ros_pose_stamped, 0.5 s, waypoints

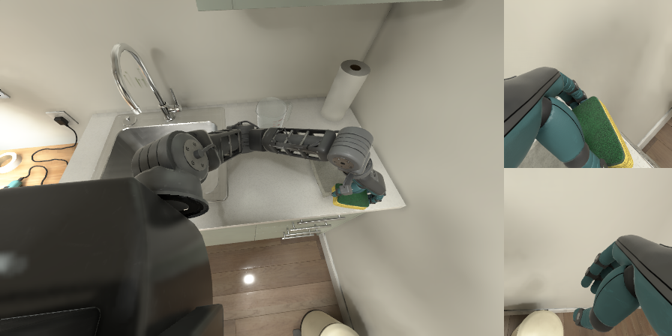R 528 -197 1069, 0 0 -100, 87 -49 0, 30, tips 15 24 124, 21 69 125, 4 69 125, -12 70 122. L 494 219 1028, 0 0 -100, -96 29 0, 84, tips 16 8 124, 21 -90 125, 4 -92 125, -13 -87 121. Base. Head 84 60. Camera 167 66 1523, 5 50 -86, 99 -11 0
right_pose: {position: {x: 0.5278, y: -0.1974, z: 1.0688}, orientation: {x: 0.864, y: 0.504, z: 0.000, w: 0.001}}
right_gripper: {position: 0.0299}
right_thumb: {thumb_x: 0.0147, thumb_y: 0.0244, thumb_z: 0.1241}
right_index: {index_x: 0.0210, index_y: 0.0693, index_z: 0.1252}
right_middle: {middle_x: 0.0040, middle_y: 0.0692, middle_z: 0.1252}
right_ring: {ring_x: -0.0125, ring_y: 0.0701, ring_z: 0.1218}
left_pose: {position: {x: 0.4937, y: 0.2185, z: 1.0276}, orientation: {x: 0.596, y: -0.803, z: 0.000, w: 0.003}}
left_gripper: {position: 0.0840}
left_thumb: {thumb_x: 0.0157, thumb_y: 0.0078, thumb_z: 0.1240}
left_index: {index_x: 0.0210, index_y: -0.0905, index_z: 0.1254}
left_middle: {middle_x: 0.0041, middle_y: -0.0919, middle_z: 0.1250}
left_ring: {ring_x: -0.0127, ring_y: -0.0870, ring_z: 0.1212}
base: {forward: 0.0000, left: 0.0000, turn_left: 0.000}
head: {pan: 1.463, tilt: 1.045}

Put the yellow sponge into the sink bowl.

right_pose: {position: {x: 0.5282, y: -0.1973, z: 1.0692}, orientation: {x: 0.864, y: 0.504, z: 0.000, w: 0.001}}
right_gripper: {position: 0.0297}
right_thumb: {thumb_x: 0.0150, thumb_y: 0.0249, thumb_z: 0.1244}
right_index: {index_x: 0.0210, index_y: 0.0698, index_z: 0.1252}
right_middle: {middle_x: 0.0041, middle_y: 0.0691, middle_z: 0.1255}
left_pose: {position: {x: 0.4557, y: 0.1305, z: 1.0353}, orientation: {x: 0.528, y: -0.849, z: 0.001, w: 0.002}}
left_gripper: {position: 0.0685}
left_thumb: {thumb_x: 0.0154, thumb_y: 0.0039, thumb_z: 0.1248}
left_index: {index_x: 0.0210, index_y: -0.0883, index_z: 0.1256}
left_ring: {ring_x: -0.0126, ring_y: -0.0849, ring_z: 0.1212}
